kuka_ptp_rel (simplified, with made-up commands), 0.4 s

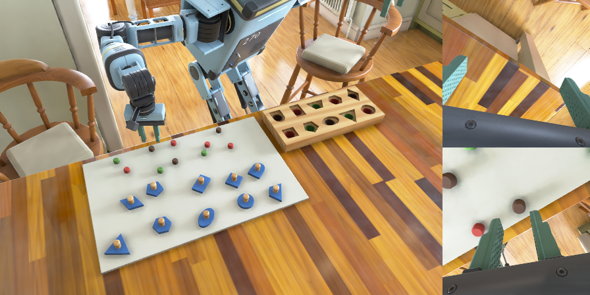R joints 107 114 -74 100 -84 95 30, 256 -661 68, 0 1 -100, -67 -74 -1, 33. L joints 151 49 -95 93 113 -108 47, 487 289 246, 0 0 -100, 0 100 0, 110. Torso joints 395. Base. Camera 951 -1018 853, -49 46 -74, 69 73 0

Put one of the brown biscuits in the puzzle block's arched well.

R: PTP_REL {A1 -0.29, A2 -0.03, A3 -0.32, A4 0.04, A5 -0.04, A6 -0.54, A7 -4.28}
L: PTP_REL {A1 -0.12, A2 0.15, A3 -0.03, A4 -0.11, A5 -0.18, A6 0.01, A7 -0.28}
